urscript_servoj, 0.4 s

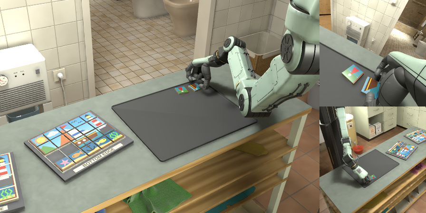R joints 55 33 70 30 -77 -27, 565 -465 21, 9 23 -97, 92 -39 0, 30, tips 22 22 128, 22 90 130, 8 53 89, -14 49 79. Torso joints 625. Base. Camera -22 860 891, 41 -71 -57, -85 -52 4
servoj([0.9569, 0.5787, 1.2162, 0.5204, -1.3474, -0.4743])
rq_move(188)
set_thumb([0.022, 0.022, 0.128])
set_index([0.022, 0.090, 0.130])
set_middle([0.008, 0.053, 0.089])
set_ring([-0.014, 0.049, 0.079])
set_torso([0.625])
set_base([0.000, 0.000, 0.0000])

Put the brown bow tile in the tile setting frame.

servoj([0.9553, 0.5749, 1.1875, 0.5160, -1.3166, -0.4873])
rq_move(186)
set_index([0.021, 0.090, 0.130])
set_ring([-0.014, 0.048, 0.079])
set_base([0.000, 0.000, -0.0002])
